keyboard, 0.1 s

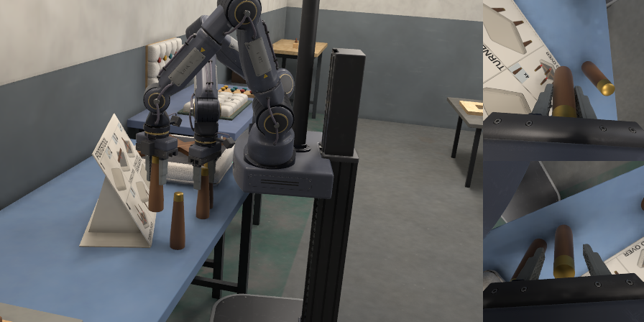R -77 619 1603, 0 100 0, -50 0 -86, 62. L -199 553 1441, 1 100 0, 82 0 -57, 34. Base. Camera 734, 2 32 95, 100 -6 0

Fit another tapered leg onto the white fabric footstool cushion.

R> f5 x40 L> x16
